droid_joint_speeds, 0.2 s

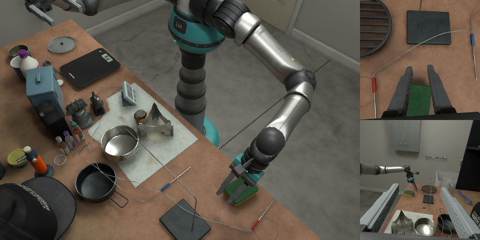R joints 64 33 -20 77 -51 89 -47, 442 -82 412, -12 99 -7, 99 12 -2, 80. L joints -30 66 38 94 -100 70 -7, 354 512 72, 47 -8 -88, 7 -99 13, 27. Torso joints 270. Camera 695 681 878, -42 -46 -79, -75 66 1

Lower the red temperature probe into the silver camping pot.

[0.00, 0.00, 0.00, 0.00, 0.00, 0.00, 0.00, 0.00, 0.00, -0.02, -0.01, -0.66, -0.01, -0.13, -0.70, 0.68, 0.000]
